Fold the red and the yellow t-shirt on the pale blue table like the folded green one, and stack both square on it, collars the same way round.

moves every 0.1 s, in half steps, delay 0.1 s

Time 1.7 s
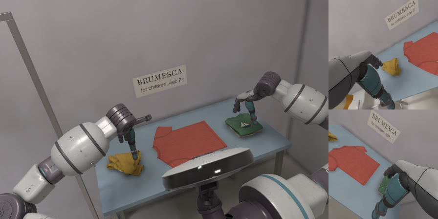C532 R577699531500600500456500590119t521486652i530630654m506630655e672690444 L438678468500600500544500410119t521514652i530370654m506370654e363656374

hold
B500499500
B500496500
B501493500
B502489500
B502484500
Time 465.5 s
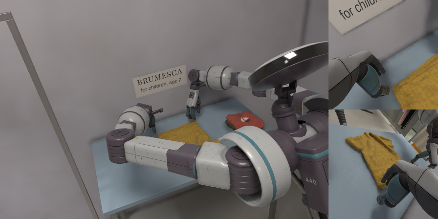C532 R517740613510598514442517421046t521525653i529591654m506591654e607668558 L448741592512599506524503403046t521475653i530409655m506409655e435660452

R514470496500510500500 L490474488498510501500
R515470490500510500500 L490472485498510501500
R517472486500510500500 L491472479497510502500
R519474481500510500500 L494474476497510502500
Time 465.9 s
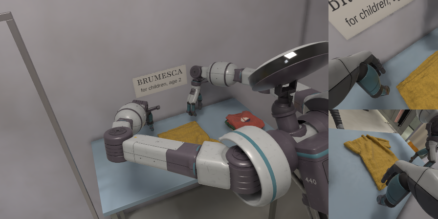C532 R520734612512598514436518425046t521525653i529591654m506591654e616665560 L446735590511599504517502402046t521475653i530409655m506409655e434658449

R521474477498510501500 L493476471498510501500
R520474473498510501500e558482508 L495478470498510501500
R523476469498510501500 L493478467498510501500
R523478466500510500500 L495480463498510501500
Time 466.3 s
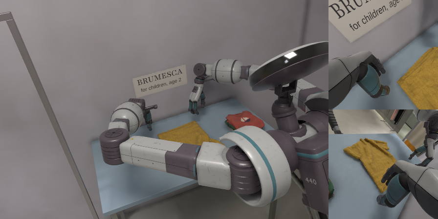C532 R524728607512598513431518430046t521525653i529591654m506591654e628662562 L444730584510600502510501401046t521475653i530409655m506409655e431656443

R525482465498510501500 L496484460497510502500e487486468
R522484467498508501500 L499488462497508502500e489486472
R517490475498506501500 L498490471498506501500e491492475
R512494482 L499494479500504500500e492498481
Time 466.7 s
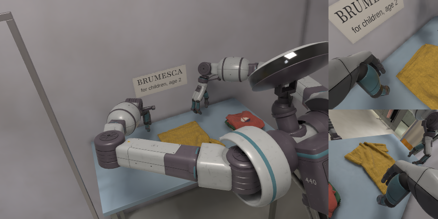C532 R529725600513598512427518434046t521525653i529591654m506591654e638660562 L444727576508600500504500400046t521475653i530409655m506409655e428654437

hold
hold
L498498501
R500500500
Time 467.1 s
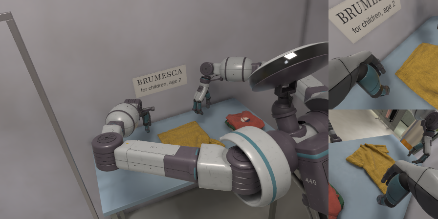C532 R530724598513598512426517435046t521525653i529591654m506591654e639660563 L443726574508600500503500400046t521475653i530409655m506409655e428654435

hold
hold
R501500494500502500500 L504500495498506501500
R501500487 L507500488498510501500
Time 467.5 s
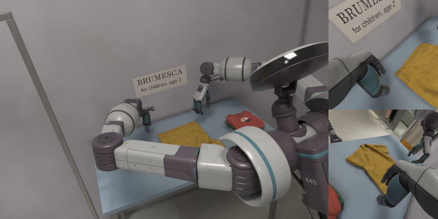C532 R530724598513598512426517435046t521525653i529591654m506591654e640660562 L443726574508600500502500400046t521475653i530409655m506409655e428654435

R504500476501502497500 L512500478498518501500
R504500466502502496500 L515500469498524501500
R503502457503504498500e523488499 L520500461497530502500
R505502452503504498500 L524500456497534502500
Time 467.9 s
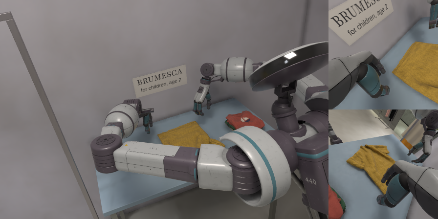C532 R531724593515598513425520436046t521525653i529591654m506591654e643659562 L446727569506600498489499401046t521475653i530409655m506409655e427655432

R505502449501504497500 L527498454497536502500
R507506448501504497500 L528502451495536503500
R505506449501504497500 L527500454495536503500e495500482
R505504449501504497500 L526500452497534502500e494498480
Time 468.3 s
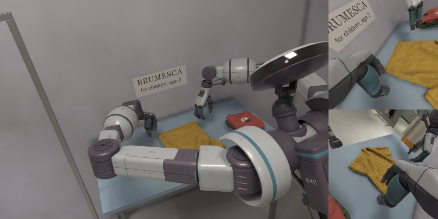C532 R532725583517598514424522439046t521525653i529591654m506591654e648658562 L451726559502600495464496407046t521475653i530409655m506409655e425656427

R504504447502504496500e516490499 L530500450496534500500e495500482
R505506445e518490498 L530500450494536502500
R505504445502504499500 L530498450495536503500
R506506446501504497500 L531502449495536503500
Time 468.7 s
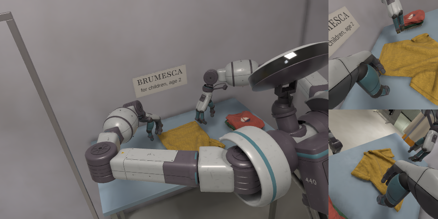C532 R534726572519597515423525441046t521525653i529591654m506591654e651657562 L457726549498600492443493418046t521475653i530409655m506409655e425656423

R505508442502504496500 L535504447497536502500
R505506437502502496500 L539502446497536502500
R506510432502502496500e504492500 L545506440498536504500e496498483
R507510429502502496500e503490501 L552510437498536504500e497496481
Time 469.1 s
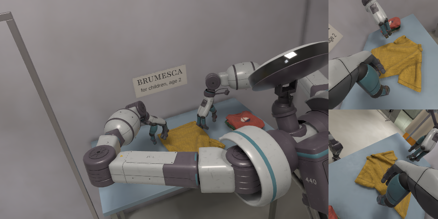C532 R535728560522596517422528444046t521525653i529591654m506591654e653656562 L464727538493599492424490436046t521475653i530409655m506409655e424657418

R507512426502502496500e500492500 L557514437498534504500e496500483
R507516426502502496500e497498499 L556520440498534504500e497506488
R506518432501502494500e494502502 L554524444498536504500e499508491
R504520440e489502502 L550526449497536502500e502510499
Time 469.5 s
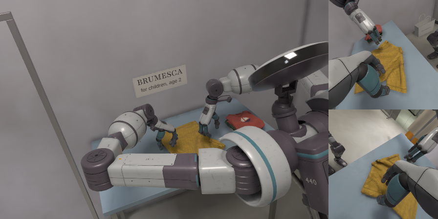C532 R537730545525595519422531446046t521525653i529591654m506591654e653655562 L475730526488599494411486456046t521475653i530409655m506409655e423658415

R503526450501502497500 L541530460497536502500e500508504
R501528461502502496500 L531532470499532503500
R500536474 L521540481499522503500
R499542487 L512544490
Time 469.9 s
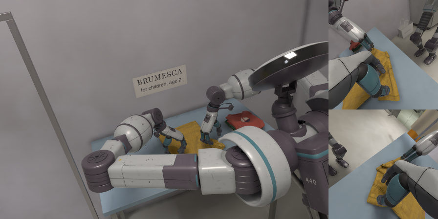C532 R538735535528594520422534447046t521525653i529591654m506591654e650656562 L483736518484599497404484478046t521475653i530409655m506409655e423660416

R498542494 L506540494
R501530497 L502530499
R501516497 L502516499
hold
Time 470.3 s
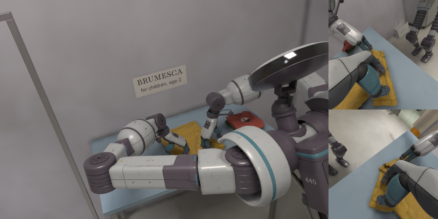C532 R538743534529594519422534447046t521525653i529591654m506591654e649660562 L484744517484599497403483480046t521475653i530409655m506409655e424663417

R500500500
hold
L498502501
R498506501 L498506501
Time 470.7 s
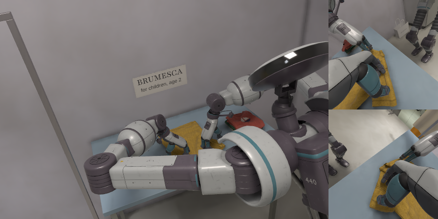C532 R538743534528594519422534447046t521525653i529591654m506591654e649660562 L484744517484599497403483480046t521475653i530409655m506409655e424663417

R500512500 L500510500
R500520500 L500516500
R500522500 L500520500
R500522500 L500520500
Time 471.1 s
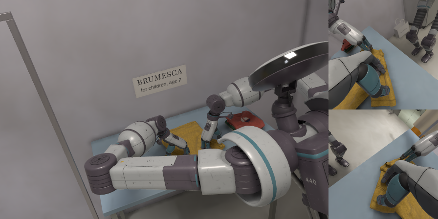C532 R538746534528594519422534447046t521525653i529591654m506591654e649662562 L484747517484599497403483480046t521475653i530409655m506409655e424664417

R500518500 L499516498
R503512501e500500500 L492510495
R504506502 L485504491
R506502501 L479500490e498492489
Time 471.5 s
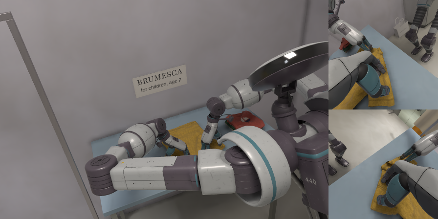C532 R538749534528594519422534447046t521525653i529591654m506591654e649663562 L482749516484599497403483480046t521475653i530409655m506409655e424665416

R506500501 L478500488
R507500500 L476500489
R508500502 L476500489
R508500502 L477500491
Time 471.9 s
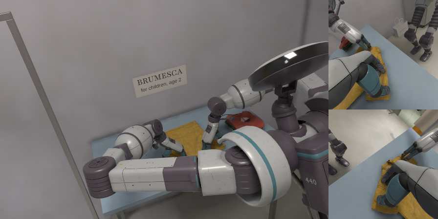C532 R539749534528594519422534447046t521525653i529591654m506591654e651663561 L477749514484599497403484480046t521475653i530409655m506409655e423664413

R508500502 L480500491
L487500494
R503500501 L491500497
hold
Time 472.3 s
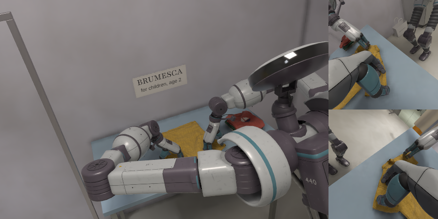C532 R540749535528594519422534447046t521525653i529591654m506591654e652663561 L474749512484599497403484480046t521475653i530409655m506409655e423664410

hold
hold
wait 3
L498494501501502497500
L497486499500504493500
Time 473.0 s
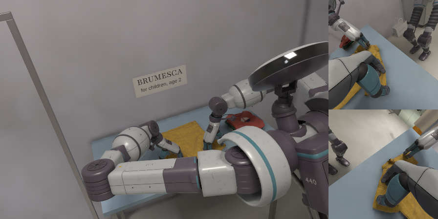C532 R540749535528594519422534447046t521525653i529591654m506591654e652663561 L474749512484599497403484481046t521475653i530409655m506409655e423664410

L494482502501506490500
L493484507501508487500
L487490520501508487500
L480498532501510487500
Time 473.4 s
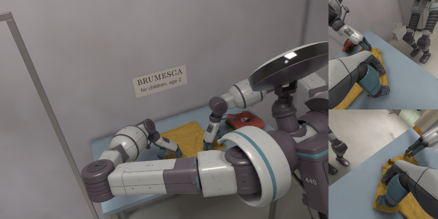C532 R540749535528594519422534447046t521525653i529591654m506591654e652663561 L473746514492600498401492485046t521475653i530409655m506409655e423665411

L478502540501512487500e506508539
L480504539501512490500
L487508528500508493500
R502500499 L493512512501504494500
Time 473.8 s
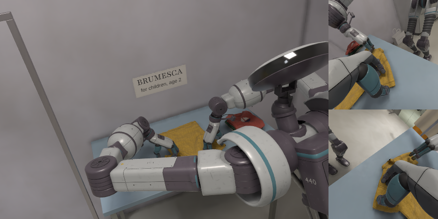C532 R540749535528594519422534447046t521525653i529591654m506591654e652663561 L469747522500600499400500493046t521475653i530409655m506409655e424667418

L497514502501502497500
L500514500
hold
L500504500
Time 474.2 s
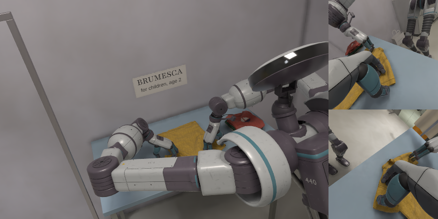C532 R540749535528594519422534447046t521525653i529591654m506591654e652663561 L469749522501600499400501494046t521475653i530409655m506409655e425669419

hold
hold
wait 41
L500504500
R500502500 L500508500
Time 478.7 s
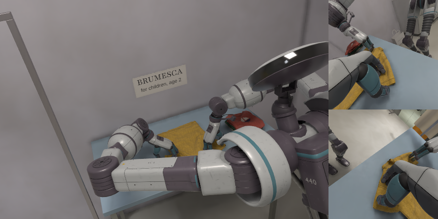C532 R541749535528594519422534447046t521525653i529591654m506591654e652663561 L469749522501600499400501494046t521475653i530409655m506409655e425669419

L500510500
R500504500 L500508500
L500508500
L500508500
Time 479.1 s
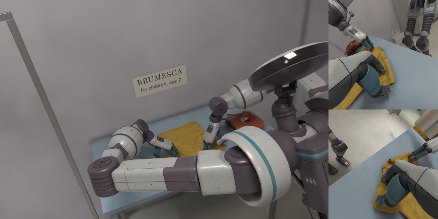C532 R540750535528594519422534447045t521525653i529591654m506591654e652663561 L469751522501600499400501494046t521475653i530409655m506409655e425670419

R500502500
hold
Ri501500500
Li500499500
Lt500498500i500502500m500502500
L500506500t500495500i500505500m500505500
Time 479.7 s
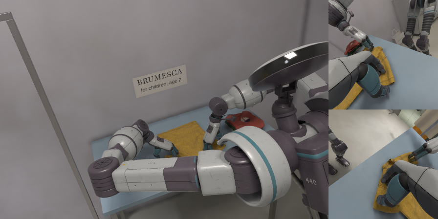C532 R540750534528594519422534447045t521525653i530590654m506591654e652664561 L469751522502600500400502494045t521475653i530410655m506409655e425670419

Ri500500501 L503506501t500495500m500505500
Lt500495500i500506500m500505500
L502506499t500496500i500506500m500505500
Ri500501500 L502506499t500496500i500506500m500505500
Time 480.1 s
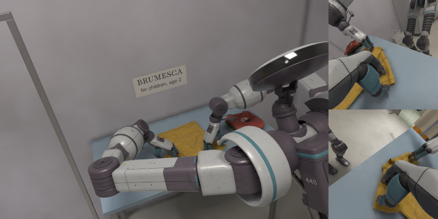C532 R540750534528594519422534447045t521525653i530590655m506591654e652664561 L470751522502600500400502494035t522470653i530415655m506415654e425670419

L503506501t500496500i500506500m500505500
L503506501t500495500i500506500m500505500
L502506499t500495500i500506500m500505500
L502506499t500495500i500506500m500505500
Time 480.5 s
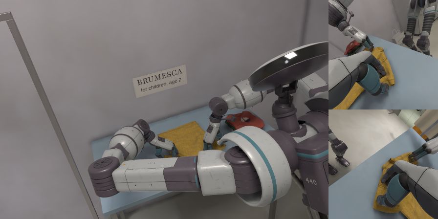C532 R541750534528594519422534447045t521525653i530590655m506591654e652664561 L471751522502600500400502494024t522465653i530421655m506421654e425670419

Ri500502500 L502506499t500495500i500507500m500505500
L502506499t500495500i500507500m500505500
L502506499t500495500i500507499m500505500
L502506499t500495500i500508499m500505500
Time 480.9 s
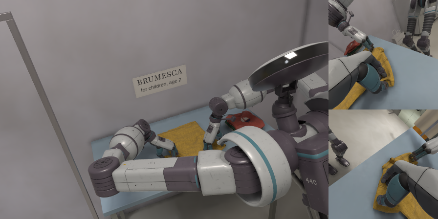C532 R541750534528594519422534447045t521525653i530590655m506591654e652664561 L471751522502600500400502494012t522460653i530429655m506427655e425670419

L503506501t500495500i500507500m500505500
Lt499495500m500505500
L502506499t499494500i500506499m500505500
L502506499t500494500m500505500
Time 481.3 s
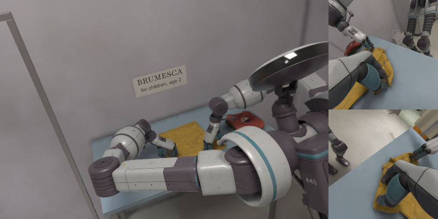C532 R541750534528594519422534447045t521525653i530590655m506591654e652664561 L472751522501600500400501494001t522455654i530436655m506433655e425670419

L503506501t500492499m500505500
Lt501490497i500506498m500502499
Lt502477492i499515494m501506497
Lt504466486i498522490m501509495
